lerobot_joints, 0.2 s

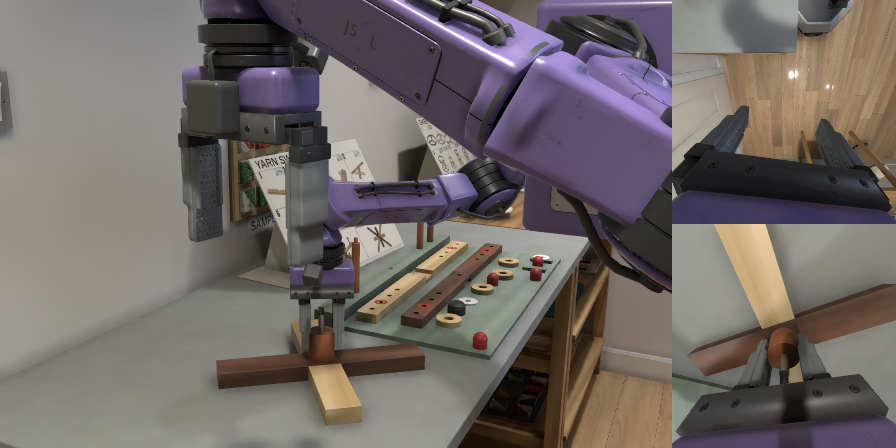R joints 43 8 113 83 -99 -116 163, 445 33 56, 0 0 -100, 87 50 0, 38. L joints 116 120 92 127 25 159 -164, 260 500 354, 0 0 -100, -98 21 0, 94. Torso joints 825. Base. Camera -24 935 490, 43 -87 -24, -90 -44 0
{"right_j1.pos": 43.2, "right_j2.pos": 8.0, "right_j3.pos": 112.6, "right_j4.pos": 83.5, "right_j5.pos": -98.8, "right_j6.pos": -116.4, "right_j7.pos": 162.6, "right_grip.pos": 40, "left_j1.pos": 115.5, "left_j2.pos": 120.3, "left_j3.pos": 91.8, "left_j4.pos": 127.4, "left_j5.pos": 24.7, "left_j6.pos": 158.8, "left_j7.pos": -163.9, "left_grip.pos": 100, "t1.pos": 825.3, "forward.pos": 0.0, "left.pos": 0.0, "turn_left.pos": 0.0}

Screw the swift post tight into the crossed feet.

{"right_j1.pos": 43.2, "right_j2.pos": 8.0, "right_j3.pos": 112.6, "right_j4.pos": 83.4, "right_j5.pos": -99.0, "right_j6.pos": -116.2, "right_j7.pos": 162.5, "right_grip.pos": 56, "left_j1.pos": 115.5, "left_j2.pos": 120.3, "left_j3.pos": 91.9, "left_j4.pos": 127.4, "left_j5.pos": 24.7, "left_j6.pos": 158.9, "left_j7.pos": -163.9, "left_grip.pos": 100, "t1.pos": 825.2, "forward.pos": 0.0, "left.pos": 0.0, "turn_left.pos": 0.0}
